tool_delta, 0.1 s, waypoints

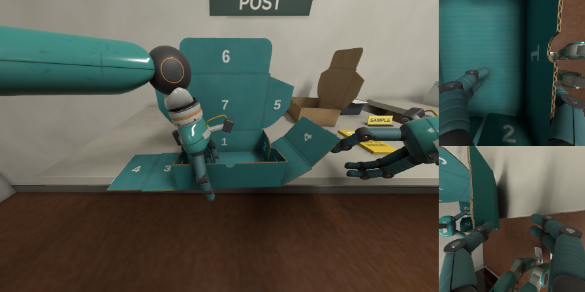R 281 186 265, -61 66 44, 73 69 -1, 62, tips 0 -40 146, 12 39 147, -12 39 146. L -19 240 274, 27 96 2, -2 3 -100, 94, tips 0 59 147, 12 -45 147, -12 -60 145. Base. Head 0 30. Camera 1060, 0 50 87, 100 0 0

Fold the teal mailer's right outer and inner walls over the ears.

R522439529512500506501t500498499i500501500m500500500 L497497506497500500485t500495500i500506500m500514502 B500500500 E496499
